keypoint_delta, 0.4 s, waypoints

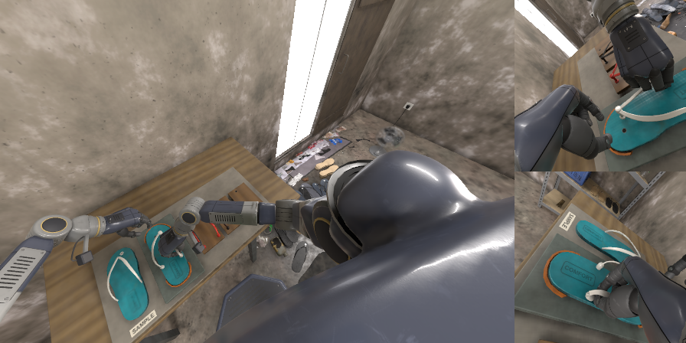R -296 701 153, -4 100 -2, -85 -5 -52, 0, tips 12 45 123, 17 54 125, 7 44 67, -10 41 60, -21 40 55. L -421 636 216, 3 100 3, -73 5 -69, 12, tips 15 -27 124, 15 -66 125, 6 -43 74, -10 -40 66, -21 -39 60. Base. Camera 1576, 0 79 61, 100 0 0

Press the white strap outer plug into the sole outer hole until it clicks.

R500499501501499499501499499t504501500i500497499m500500504r500500502l500499502 L500500500503500504496501497t500500500i500500500m500500500r500500500l500500500 B500500500
